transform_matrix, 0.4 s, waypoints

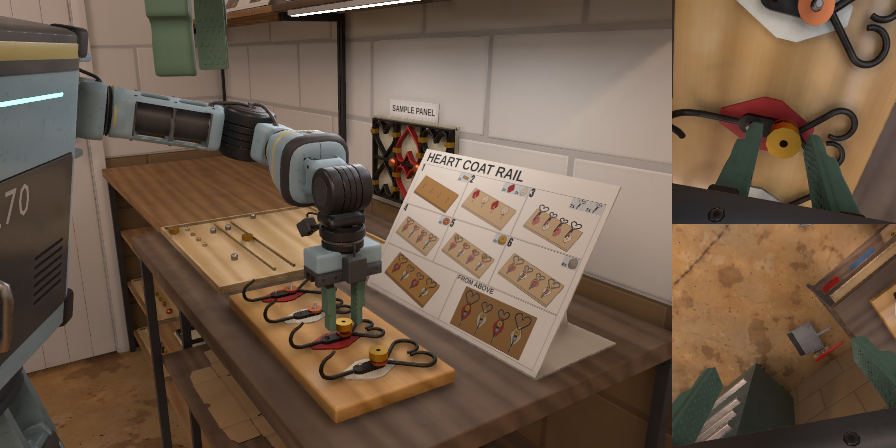R 380 -335 458, 0 0 -100, 0 100 0, 110. L 488 107 57, 0 1 -100, 89 45 0, 36. Base. Camera 454 -714 457, 3 96 -29, 100 -4 -2
right matrix: -1.000 -0.001 0.003 0.380 -0.001 1.000 0.003 -0.335 -0.003 0.003 -1.000 0.458; gripper: 0.110
left matrix: -0.452 0.892 -0.001 0.488 0.892 0.452 0.007 0.107 0.007 0.002 -1.000 0.057; gripper: 0.036
base: 0.000 0.000 0.000

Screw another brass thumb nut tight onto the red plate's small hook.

right matrix: -1.000 -0.001 0.000 0.379 -0.001 1.000 0.000 -0.335 0.000 0.000 -1.000 0.458
left matrix: -0.980 0.200 0.002 0.488 0.200 0.980 0.004 0.108 -0.001 0.004 -1.000 0.056
base: 0.000 0.001 0.000
